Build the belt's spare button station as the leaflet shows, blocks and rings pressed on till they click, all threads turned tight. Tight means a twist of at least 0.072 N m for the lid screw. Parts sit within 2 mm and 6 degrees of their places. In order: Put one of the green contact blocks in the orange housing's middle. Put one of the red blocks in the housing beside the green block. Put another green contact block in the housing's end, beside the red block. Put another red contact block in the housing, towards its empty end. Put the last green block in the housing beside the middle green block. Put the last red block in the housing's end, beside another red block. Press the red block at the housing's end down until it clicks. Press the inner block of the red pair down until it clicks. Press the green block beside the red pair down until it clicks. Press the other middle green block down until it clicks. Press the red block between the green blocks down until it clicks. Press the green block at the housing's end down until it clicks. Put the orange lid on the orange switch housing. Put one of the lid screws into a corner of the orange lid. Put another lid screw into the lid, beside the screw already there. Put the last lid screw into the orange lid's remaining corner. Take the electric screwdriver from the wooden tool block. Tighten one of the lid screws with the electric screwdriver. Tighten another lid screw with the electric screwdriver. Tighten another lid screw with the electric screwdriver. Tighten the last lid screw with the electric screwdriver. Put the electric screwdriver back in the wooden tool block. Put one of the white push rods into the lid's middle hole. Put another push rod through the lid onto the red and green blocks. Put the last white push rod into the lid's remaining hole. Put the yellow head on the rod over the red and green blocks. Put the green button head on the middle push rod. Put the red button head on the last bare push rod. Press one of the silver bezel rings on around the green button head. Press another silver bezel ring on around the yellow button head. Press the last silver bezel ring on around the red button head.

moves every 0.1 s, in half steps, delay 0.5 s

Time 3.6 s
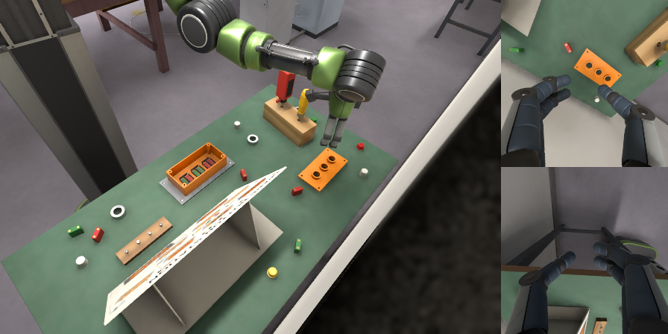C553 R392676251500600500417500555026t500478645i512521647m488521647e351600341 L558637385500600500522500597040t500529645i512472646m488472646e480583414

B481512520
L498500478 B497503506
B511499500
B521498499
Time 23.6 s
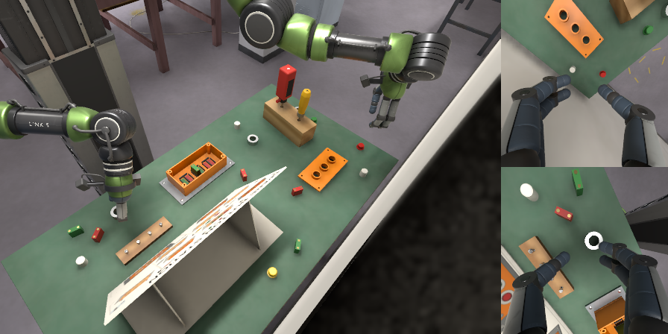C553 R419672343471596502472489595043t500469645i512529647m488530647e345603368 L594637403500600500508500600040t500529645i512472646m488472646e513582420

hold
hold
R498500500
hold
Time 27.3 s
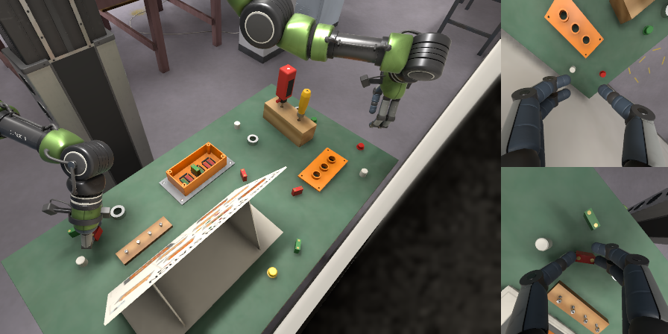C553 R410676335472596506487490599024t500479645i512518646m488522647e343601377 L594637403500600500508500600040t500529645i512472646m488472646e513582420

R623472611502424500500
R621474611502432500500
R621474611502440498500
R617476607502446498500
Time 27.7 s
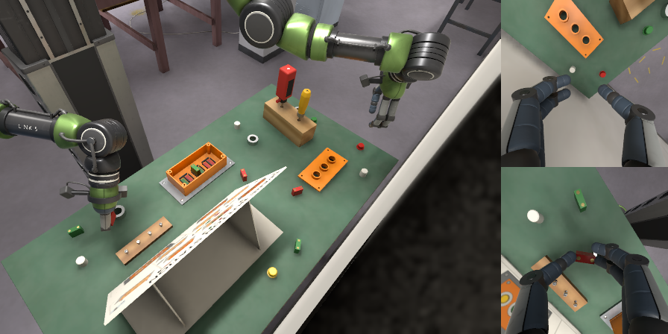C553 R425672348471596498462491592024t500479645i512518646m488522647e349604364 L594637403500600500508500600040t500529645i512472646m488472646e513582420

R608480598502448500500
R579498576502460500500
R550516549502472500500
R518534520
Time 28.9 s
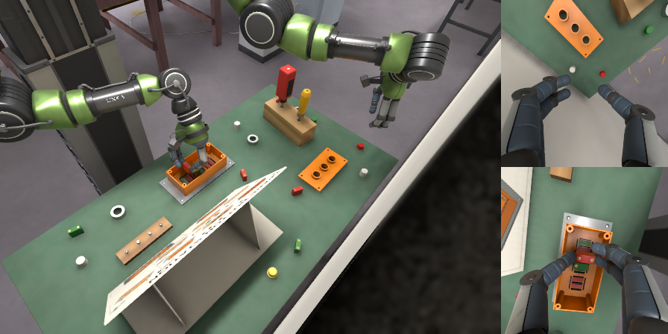C553 R463672382479596480412490546024t500479645i512518646m488522647e381609366 L594637403500600500508500600040t500529645i512472646m488472646e513582420

hold
R496510500
R494522501502500498500
R494528501
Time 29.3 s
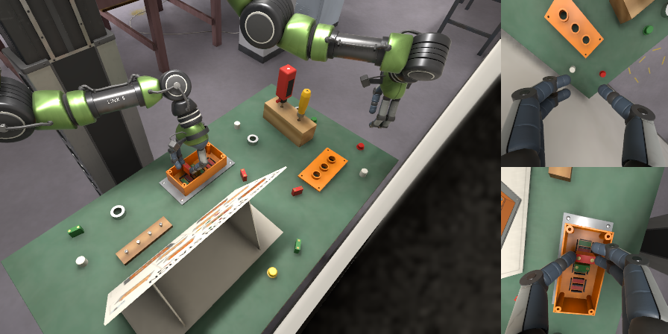C553 R463672382478596480412490547024t500479645i512518646m488522647e381609366 L594638404500600500508500600040t500529645i512472646m488472646e513582420

R496528500
R496526500
R498522500
R498514500
hold
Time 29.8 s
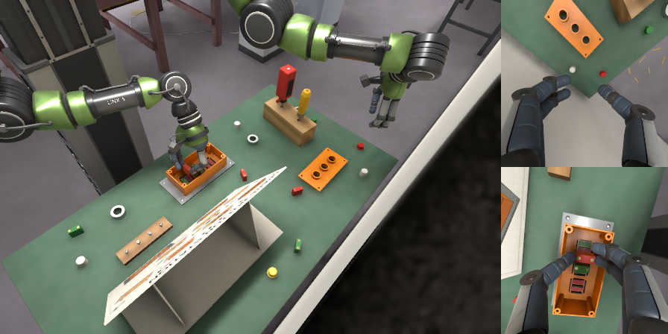C553 R463675382479596481412490547024t500479645i512518646m488522647e381609366 L594637403500600500508500600040t500529645i512472646m488472646e513582420

hold
R496502500
hold
hold
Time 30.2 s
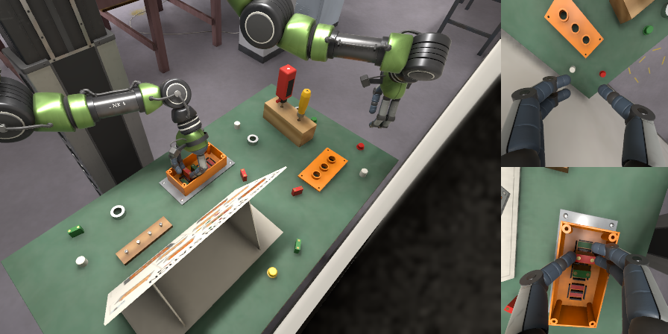C553 R463679382479596481412490547024t500479645i512518646m488522647e381609366 L594637403500600500508500600040t500529645i512472646m488472646e513582420

Rt500501500m500498499
Rt500499500m500501500
Rt500498500i500502500m500502500
Rt500497500i500503500m500503500
Rt500495500i500505500m500505500
Rt500492500i500507500m500508500
Rt500491501i500506501m500509501
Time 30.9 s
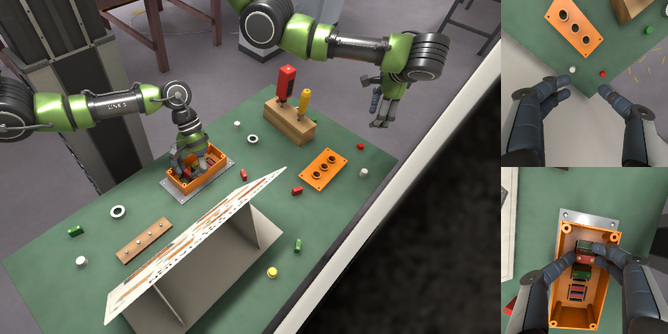C553 R463679382479596481412490547024t500479645i512518646m488522647e381609366 L594637403500600500508500600040t500529645i512472646m488472646e513582420

Rt500490502i500505501m500510501
Rt500489502m500512501
Rt500488502m500513501
Rt500487502m500515502
Rt500486502m500516502
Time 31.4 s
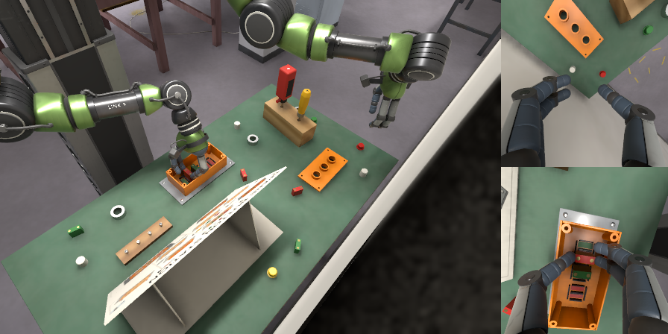C553 R463679382479596481412490547029t500477644i512524646m488522646e381609366 L594637403500600500508500600040t500529645i512472646m488472646e513582420

Rt500485502m500517502
Rt500484502m500519503
Rt500483502m500520503
Rt500482502m500521503
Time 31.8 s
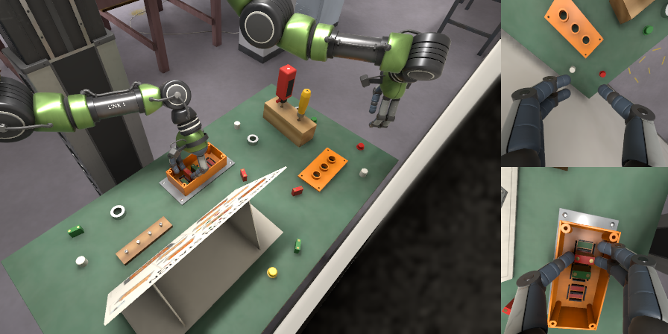C553 R463679382479596481412490547031t500476644i512527647m488521645e381609366 L594637403500600500508500600040t500529645i512472646m488472646e513582420

Rt500481502m500522503
Rt500480502m500523502
Rt500479502m500524502
Rt500478502m500525502
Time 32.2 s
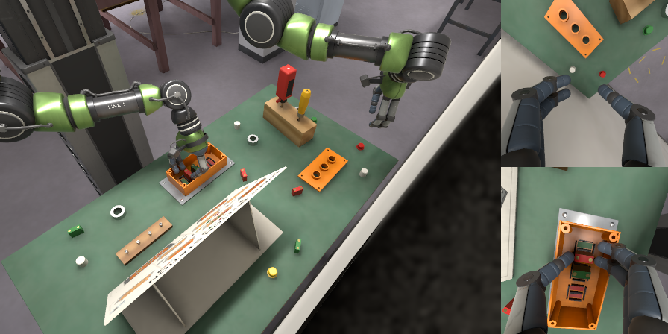C553 R463679382479596481412490546032t500476644i512527647m488522645e381609366 L594637403500600500508500600040t500529645i512472646m488472646e513582420

Rt500477502m500527502
Rm500528502
Rt500476501m500529502
Rt500475501m500530502
Rt500474501m500531501
Rt500474501m500532501
Rt500473501m500533501
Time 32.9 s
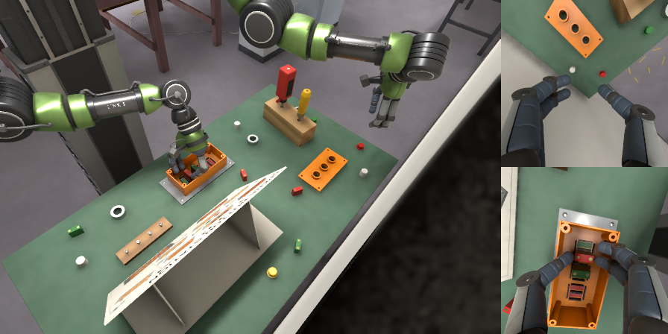C553 R462678382479596481412490546034t500474645i512527647m488523646e381609366 L594637403500600500508500600040t500529645i512472646m488472646e513582420

Rt500472501m500534501
R500498498m500535501
R500486498t500471501m500536501
R498466498t500470500i500502500m500537500
R495444494498502500500t500471500m500535499
R478446482498518500500t500474499i500501500
R445474462500542500500t500482499m500504499
R407500440500572500500t500514500m500478500
R372508418500596500500t500523500m500472500
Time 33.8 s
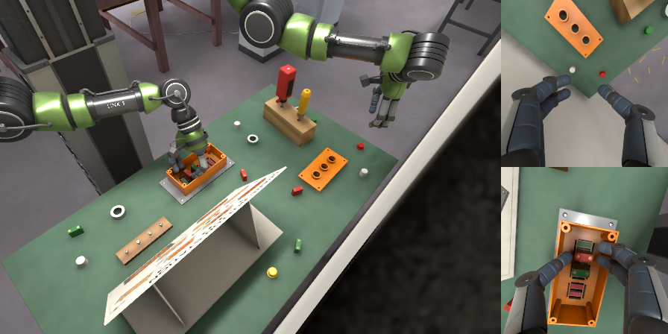C553 R463677382479596481412490546041t500470646i512528647m488529647e380609366 L594637404500600500508500600040t500529645i512472646m488472646e513582420

R354506406498612500500t500522500m500479500
R350506404498616502500t500513500
R352506406498614502500
R355504408498612502500
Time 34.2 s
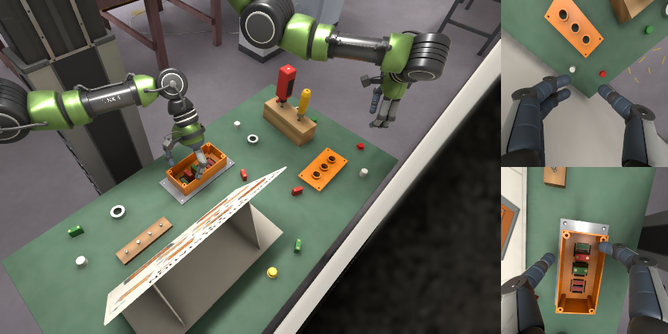C553 R458670378477596484420490559080t500445645i512529647m488555647e375609363 L595638403500600500508500600040t500529645i512472646m488472646e513582420

R359504411498608502500t500501500
R368504418498600502500
R377506424498594502500
R383504431498586502500
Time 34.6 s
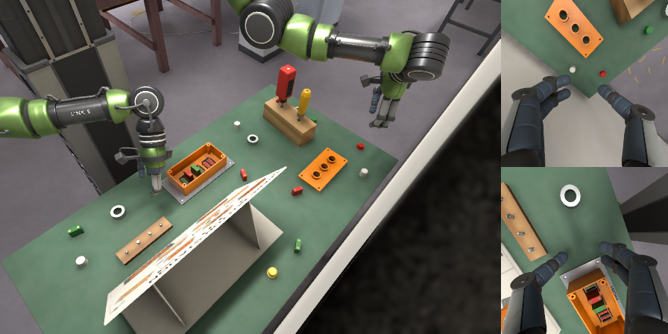C553 R434671363472596502472490595044t500469646i512529647m488530647e358607361 L594637403500600500508500600040t500529645i512472646m488472646e513582420

R392502436498580502500
R422506455498558502500
R459514476
R487516491498508500500
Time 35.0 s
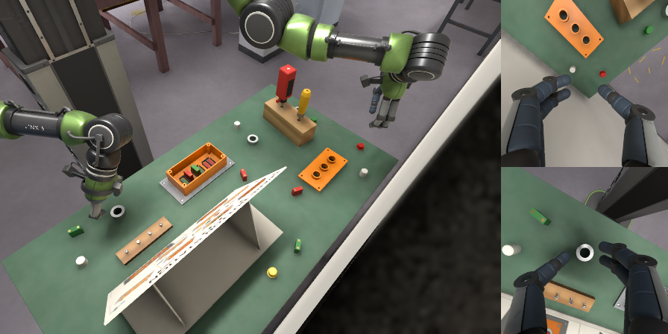C553 R410672348478596519534489594042t500470646i512529647m488529647e344602374 L594637403500600500508500600040t500529645i512472646m488472646e513582420

hold
R498504500500498500500
hold
hold
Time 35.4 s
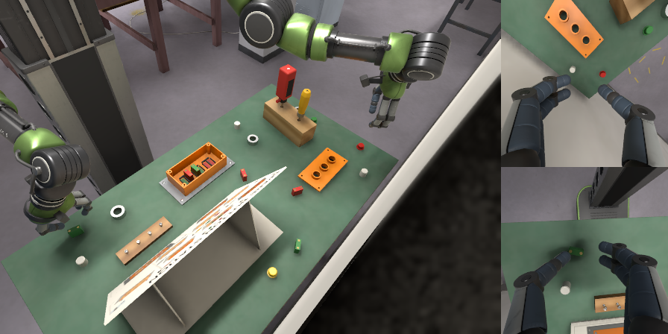C553 R394673338488596527571490570042t500470646i512529647m488529647e348600390 L594637403500600500508500600040t500529645i512472646m488472646e513582420

hold
hold
hold
R498504498500498500500
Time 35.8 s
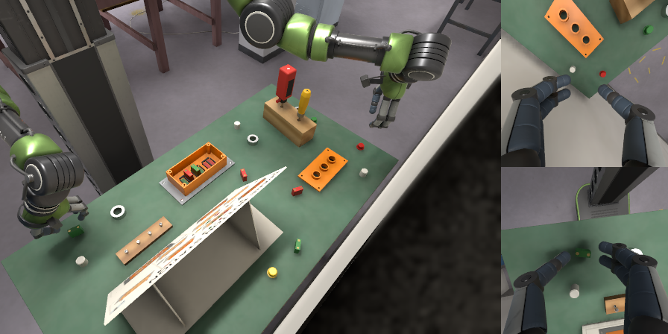C553 R394675338488596526571490570042t500470646i512529647m488529647e348600390 L594637403500600500508500600040t500529645i512472646m488472646e513582420

R498512498500496500500
R496528496500494500500
R496542498500494500500
R496540498
R498528500
hold
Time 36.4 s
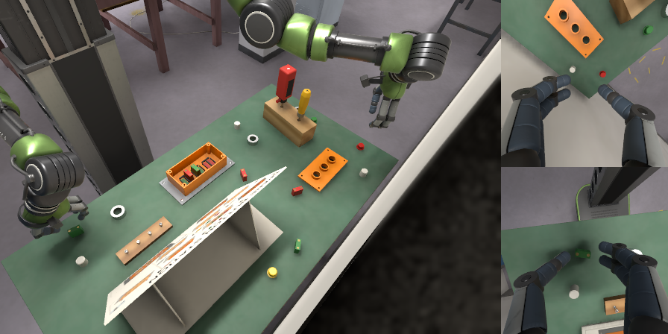C553 R394676338487596526570490571042t500470646i512529647m488529647e348601389 L594637403500600500508500600040t500529645i512472646m488472646e513582420

hold
hold
Rt500505500i500496500m500495500
Rt500512500i500488500m500488500
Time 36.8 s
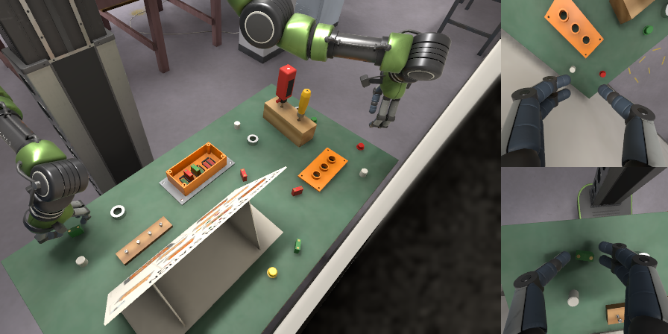C553 R393681337486596526568490572042t500470646i512529647m488529647e349601388 L594637403500600500508500600040t500529645i512472646m488472646e513582420

R498500500t500504499i500497499m500497499
Rt500503500i500498500m500497500
Rt500501500i500498500m500499500
Rt500505499i500496500m500495499
hold
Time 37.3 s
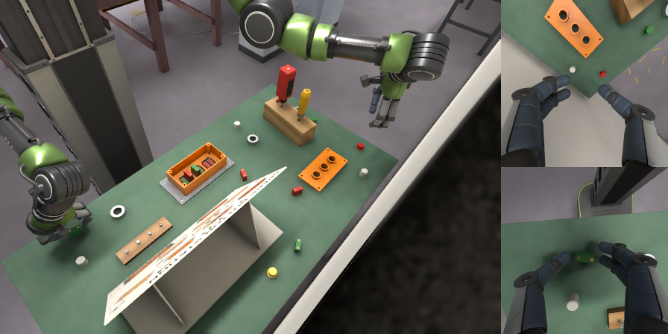C553 R393682337486596526568490572034t500474646i512525647m488525647e349601388 L594637403500600500508500600040t500529645i512472646m488472646e513582420

Rt500504499
hold
hold
R498488500 L490500499500506500500t500501500
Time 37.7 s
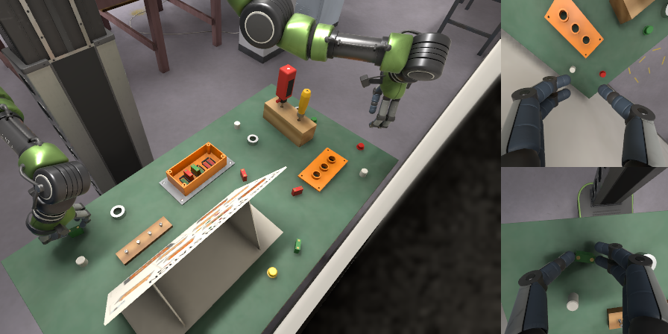C553 R393682337486596526568490572027t500478646i512521647m488522647e349601388 L594637403500600500508500600040t500529645i512472646m488472646e513582420

R498472500 L474504499500516498500
R501454508500506496500 L431516494502544496500
R509446523499518492500 L388526489503572494500
R527458557498546482500 L349534485507596493500
R543474592499570472500 L331534485509606491500
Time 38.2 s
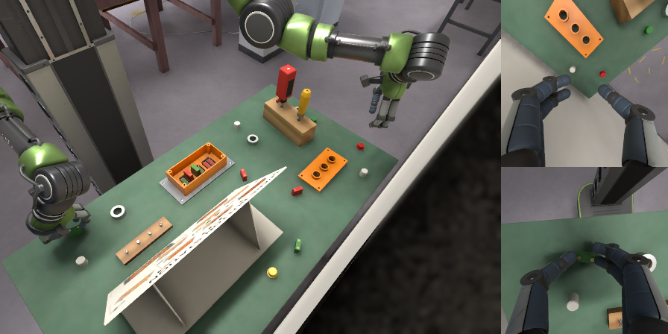C553 R393682337486596526568490572024t500480645i512519646m488522647e349601388 L594637403500600500508500600040t500529645i512472646m488472646e513583420

R552480607501582470500 L329536487511610493500
R557474608503580475500 L333536487513608492500
R558472600506572483500 L339538484513606494500
R557476594509566489500 L341538484514606496500
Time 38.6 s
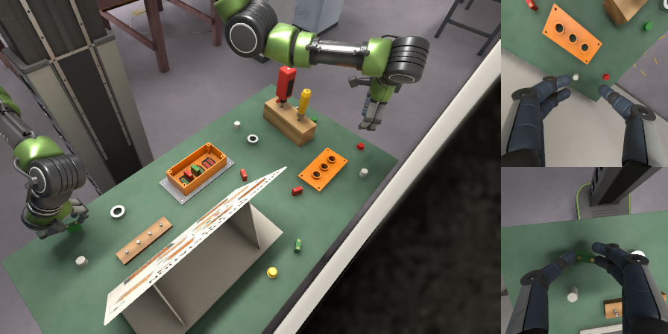C553 R396674341493596526575488565024t500480645i512519646m488522647e346599390 L579642401503600501543498590041t500530645i512472646m488472646e493597425

R551478591509560491500 L341538484516606498500
R548478589512560497500 L339538484518606498500
R553474593517570508500 L339538484518604498500
R555472592522580520500 L339540486518604500500
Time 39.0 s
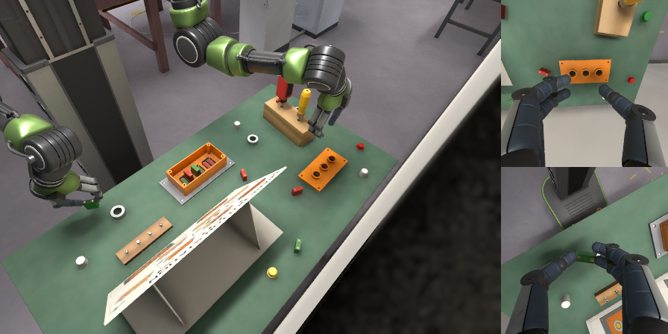C553 R405671357518596523592476530024t500480645i512519646m488522647e333596383 L553647399509600504585490553041t500530645i512472646m488472646e461608439

R545476573521568524500 L339540486520604502500
R529484545515546522500 L341542486522604501500
R516492520 L341542484525604503500
R507498507 L339542484527602505500
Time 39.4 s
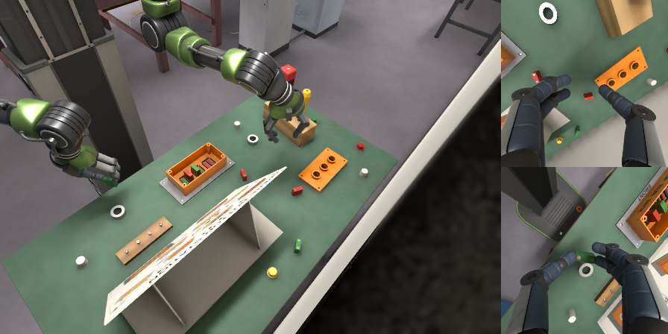C553 R415666374530594518595472488024t500480645i512519646m488522647e330596368 L522654396515598508598486483041t500530645i512472646m488472646e441607460

R502500502502502502500 L339542482529602505500
L345540483527598507500
L386530489521572506500
L433518494513542505500
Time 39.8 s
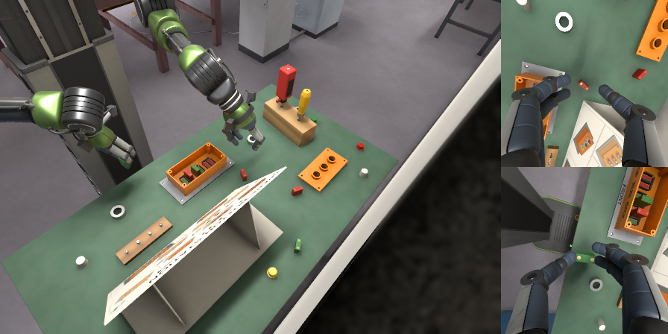C553 R421663383524595517589485457024t500480645i512519646m488522647e338600363 L499660394521597510574491433041t500530645i512472646m488472646e440601480

L472508497
hold
hold
L498502500500500502500
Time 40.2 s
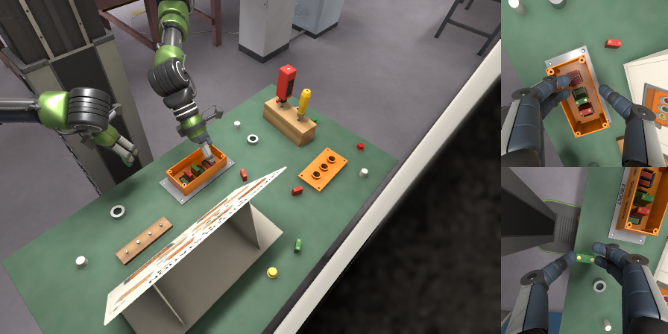C553 R421663384523596518588487455024t500480645i512519646m488522647e338600364 L470667391527596512519507402041t500530645i512472646m488472646e454600486

hold
hold
hold
hold
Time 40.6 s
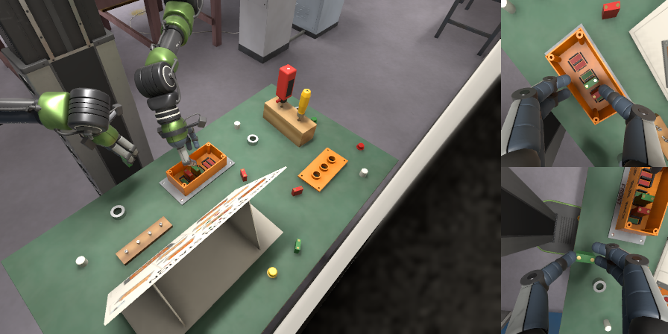C553 R421663384523596518588487455024t500480645i512519646m488522647e338600364 L466668390527596513512510401041t500530645i512472646m488472646e456600486

hold
R502500502 L502500498
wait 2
R500500500
hold
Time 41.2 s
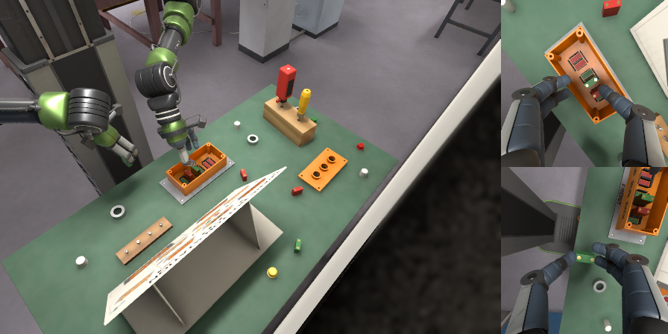C553 R421663384523596518588487455024t500480645i512519646m488522647e338600364 L466668390526596513511510401041t500530645i512472646m488472646e456600485

hold
B503502500
B511509499
B523519498
B534528497
B541534497
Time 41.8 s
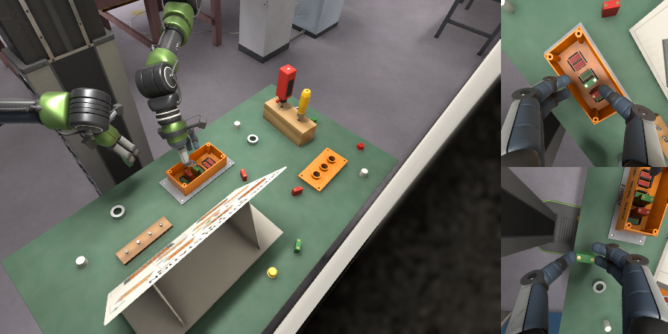C553 R422663384523596518588487455024t500480645i512519646m488522647e339600364 L467668390526596513511510401041t500530645i512472646m488472646e456600485

B544536497
B543535497
B537530497
B527522497
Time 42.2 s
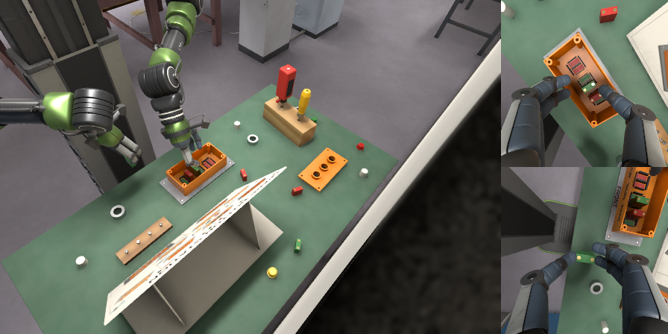C553 R431663383524595518588486455024t500480645i512519646m488522647e350600363 L476668389527595513511510401041t500530645i512472646m488472646e467600484

B515512498
hold
hold
hold
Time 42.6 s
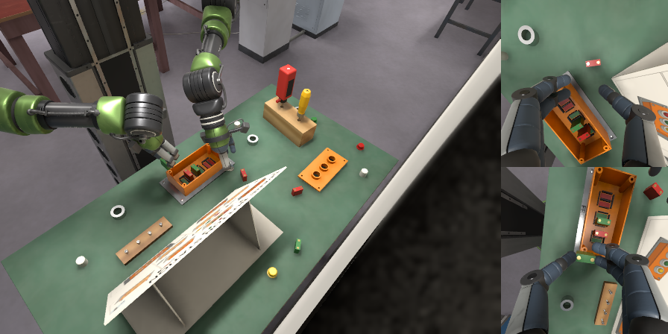C553 R455663382523596518588488454024t500480645i512519646m488522647e372600362 L500669387526596512510510401041t500530645i512472646m488472646e491600482

hold
hold
hold
hold
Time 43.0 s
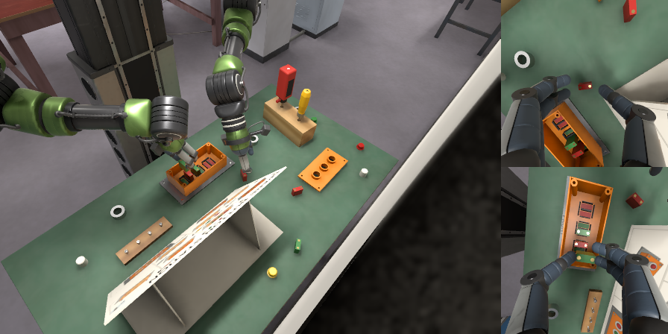C553 R460663381523596518588487454024t500480645i512519646m488522647e376600362 L505668386526596512510510401041t500530645i512472646m488472646e497600482

hold
hold
hold
hold
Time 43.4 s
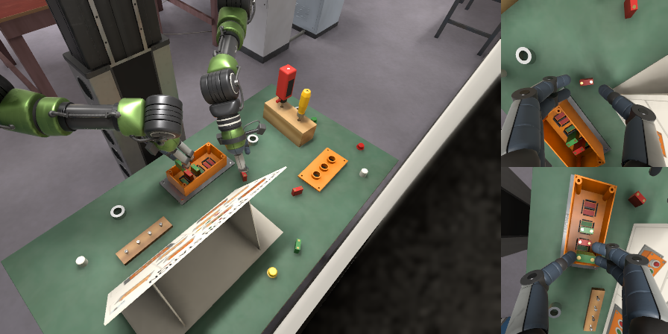C553 R460663381524596518588487454024t500480645i512519646m488522647e377600362 L505668386527596512510510401041t500530645i512472646m488472646e496600482

hold
R502504500500500498500 L502514500
R502510500 L504526500
R500528500500500500500 L502536502
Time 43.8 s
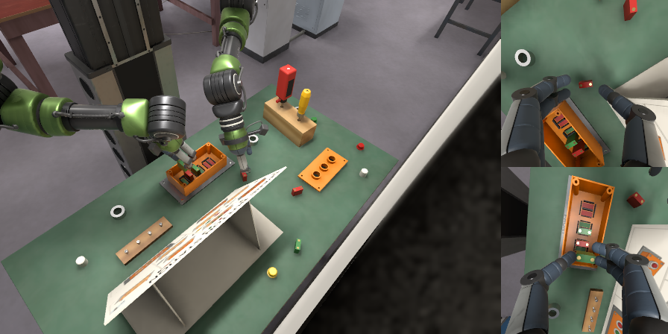C553 R460663381523596518588487454024t500480645i512519646m488522647e377600362 L505668386526596512510510401041t500530645i512472646m488472646e496600482

R500542498502500504500 L502534502
R500544498503500506500 L500524502
R502534500504500504500 L500512500
R500520500
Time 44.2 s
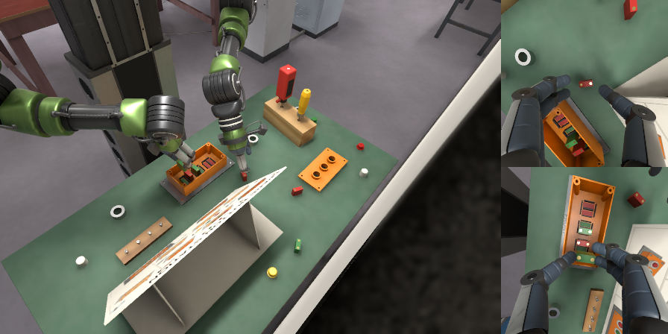C553 R460664381524595518588487454024t500480645i512519646m488522647e377600362 L506670386526596512510510401041t500530645i512472646m488472646e496600481

hold
hold
hold
hold
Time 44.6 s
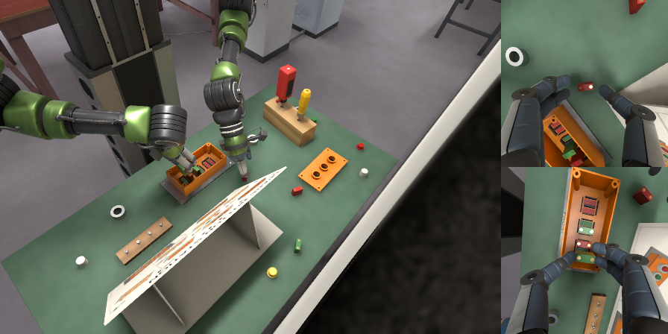C553 R460671381522596519588489453024t500480645i512519646m488522647e379601363 L506675386526596512510510401041t500530645i512472646m488472646e496601481

hold
hold
R500510502 L500504500500502500500
R498522502500500502500 L498512500
R498530500 L498528500500504500500
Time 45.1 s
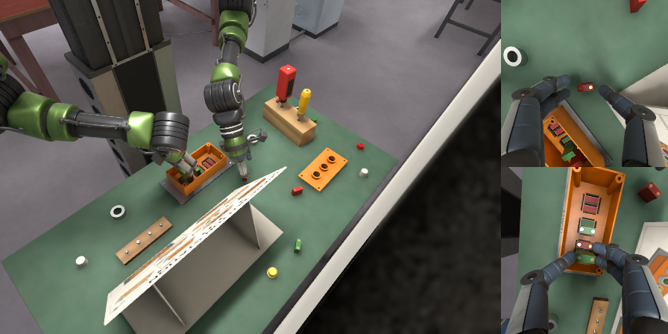C553 R460672381522596520588490453024t500480645i512519646m488522647e379601363 L506675386526596512510510401041t500530645i512472646m488472646e496601481

R498530500 L498540498500504500500
R498526500 L500536498
R500522500 L500526500
R500514500
hold
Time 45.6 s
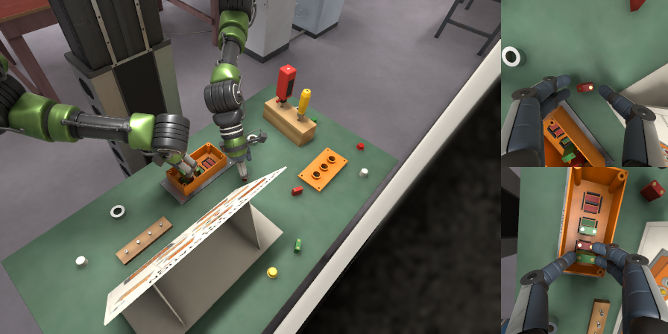C553 R460675381521596520588490453024t500480645i512519646m488522647e380601363 L506677386527596512509510401041t500530645i512472646m488472646e496601480

hold
R500502500
L500500500t500492500i500507500m500507500
Lt500498499i500500501m500500501
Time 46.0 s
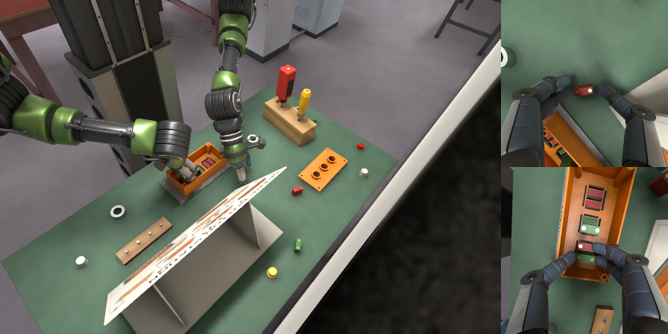C553 R460679381521596520588490453024t500479645i512519646m488521647e381602363 L506682386527596512507510401041t500530645i512472646m488472646e495601479

Lt500496499i500502500m500502500
Lt500495500i500504500m500504500
Lt500496501
Lt500497501i500505500m500505500
